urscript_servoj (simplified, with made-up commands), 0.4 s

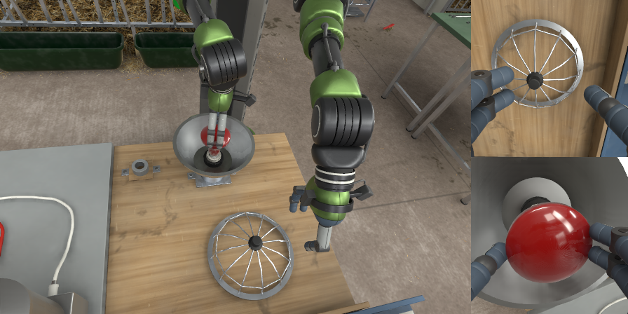R joints -36 41 41 12 -110 25, 544 134 173, 18 3 -98, 96 22 18, 71, tips 0 -45 145, 12 43 147, -12 43 146. L joints 13 41 46 -8 -48 -167, 749 384 213, 0 -1 -100, 92 38 0, 63, tips 0 41 145, 12 -40 147, -12 -40 147. Torso joints 827. Base. Camera 1019 250 715, -61 -7 -79, -26 96 12
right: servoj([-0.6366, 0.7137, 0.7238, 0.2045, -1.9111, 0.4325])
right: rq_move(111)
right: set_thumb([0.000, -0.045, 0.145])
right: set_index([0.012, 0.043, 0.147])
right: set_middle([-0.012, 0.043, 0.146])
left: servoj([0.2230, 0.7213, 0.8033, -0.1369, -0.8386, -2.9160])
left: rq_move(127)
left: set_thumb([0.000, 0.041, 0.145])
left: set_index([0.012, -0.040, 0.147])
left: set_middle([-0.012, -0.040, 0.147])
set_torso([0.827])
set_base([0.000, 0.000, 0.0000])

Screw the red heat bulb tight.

right: servoj([-0.6030, 0.6131, 0.8986, 0.5226, -1.5743, 1.4451])
right: rq_move(141)
right: set_thumb([0.000, -0.035, 0.145])
right: set_index([0.012, 0.038, 0.147])
right: set_middle([-0.012, 0.036, 0.146])
left: rq_move(126)
set_base([0.000, 0.000, 0.0001])
